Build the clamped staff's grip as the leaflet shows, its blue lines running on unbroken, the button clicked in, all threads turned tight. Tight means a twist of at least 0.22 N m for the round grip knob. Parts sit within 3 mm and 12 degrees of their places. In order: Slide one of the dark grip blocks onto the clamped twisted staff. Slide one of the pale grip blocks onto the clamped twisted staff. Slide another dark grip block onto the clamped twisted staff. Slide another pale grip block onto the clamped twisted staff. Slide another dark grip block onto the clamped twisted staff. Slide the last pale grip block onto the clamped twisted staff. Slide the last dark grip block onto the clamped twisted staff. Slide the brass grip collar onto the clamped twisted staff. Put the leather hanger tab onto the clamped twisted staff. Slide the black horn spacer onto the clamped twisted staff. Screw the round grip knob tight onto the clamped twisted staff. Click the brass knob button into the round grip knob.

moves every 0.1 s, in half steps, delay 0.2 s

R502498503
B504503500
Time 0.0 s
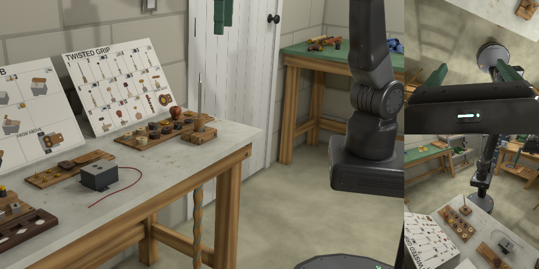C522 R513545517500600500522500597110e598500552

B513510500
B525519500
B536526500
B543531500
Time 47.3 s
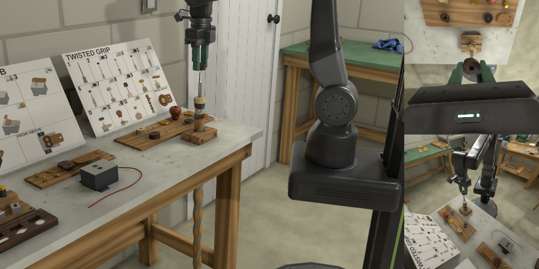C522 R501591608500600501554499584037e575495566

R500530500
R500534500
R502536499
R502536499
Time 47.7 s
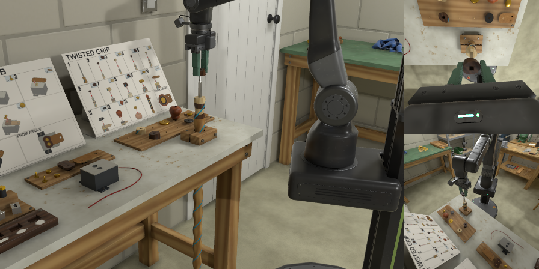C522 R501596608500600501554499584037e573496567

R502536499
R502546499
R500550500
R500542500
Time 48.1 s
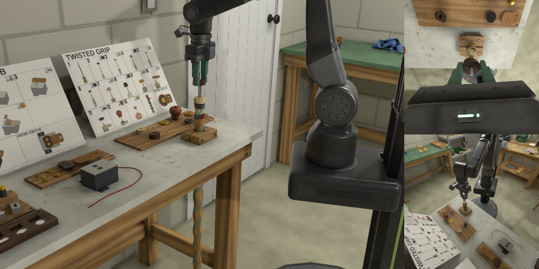C522 R501604608500600501554499584037e569497568

R502526499
R502512499
hold
hold
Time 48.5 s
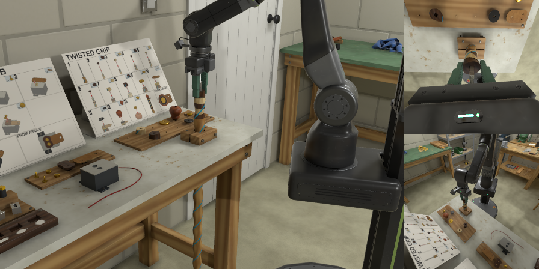C522 R501613608500600501553499584037e564499570

R502498499500500500513
hold
hold
hold
hold
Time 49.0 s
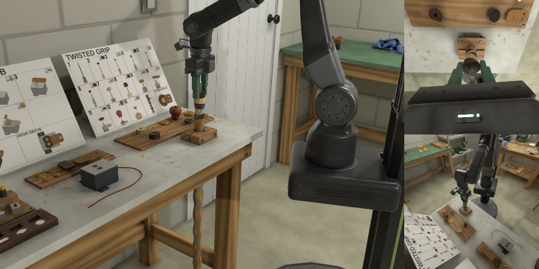C522 R501614608500600501554499584037e564499570

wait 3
R488494507
R473490517
R454490524
R439494527500496500500
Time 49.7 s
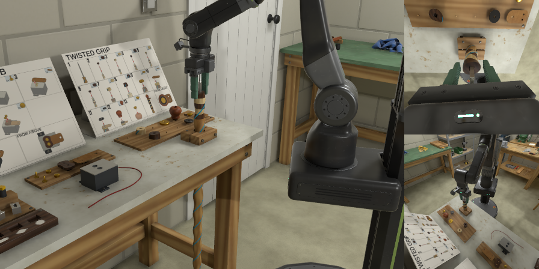C522 R500613609500600501553499584050e563499570

R428518517500490500500
R425542505500484500500
R421556498500480500500
R419560495499478503500
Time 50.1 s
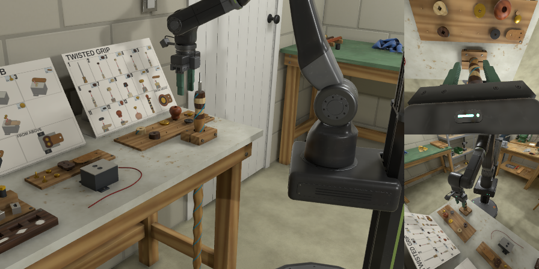C522 R487614614500600500550499586050e553504574

R419562495499478503500
R419560495501480502500
R421560495501480502500
R427556496501480502500
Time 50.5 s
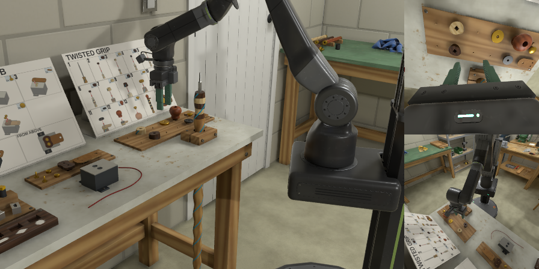C522 R469627613500600500536500593050e535515577

R444542497501486502500
R466524498498492501500
R487510499498496501500
R497502499
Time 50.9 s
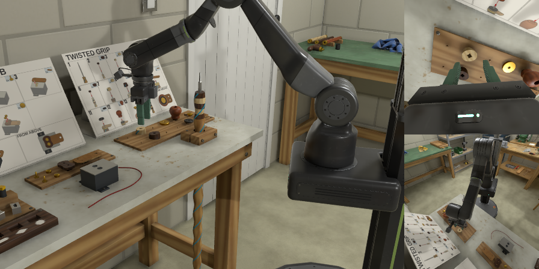C522 R453639613500600501523499597050e521527578

hold
hold
R502508499
R502518499
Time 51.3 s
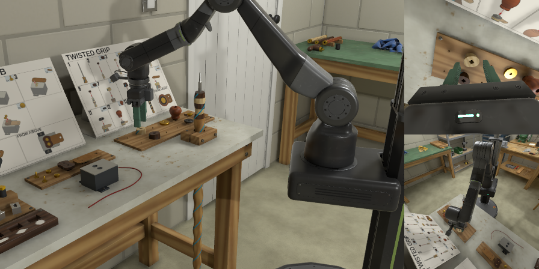C522 R451641612500600500521500598050e519529578

R502524499500502500500
R502526499
R502524499
R503518501
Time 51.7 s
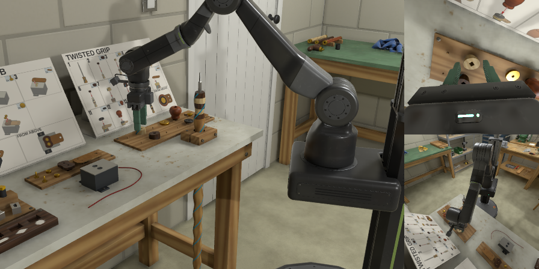C522 R451644612500600500522500598050e518531579

R503508501
R502502499
hold
R502498499501500502460
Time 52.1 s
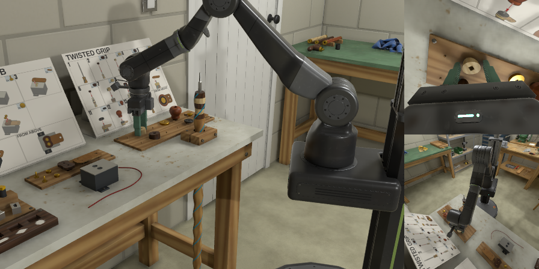C522 R451648612500600500522500597050e516533579

R502498499501500502460
R502498499500500500460
R502498499500500500460
R503498501500500500490
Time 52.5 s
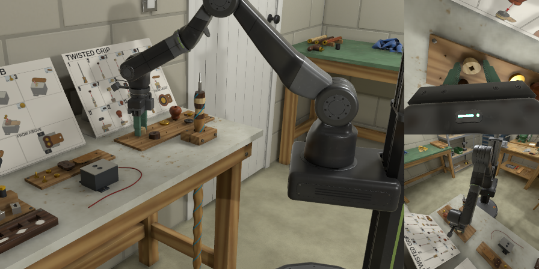C522 R451648612500600500522500597048e517532579

R503498501500500500490
R500498500500500500490
hold
hold
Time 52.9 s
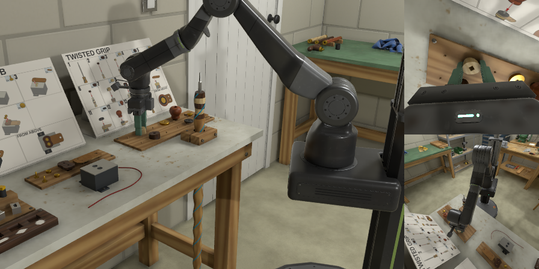C522 R451648612500600500522500597036e517533579

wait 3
R502482499
R504464500
R509444499500496500500
R513430499500490500500
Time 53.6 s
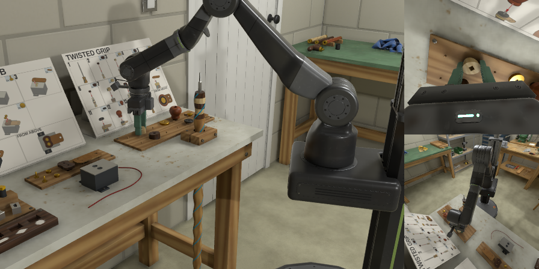C522 R451647612500600500522500597036e517532579

R527414497500480500500
R540404496500470500500
R547400496500466500500
R547400496499466498500
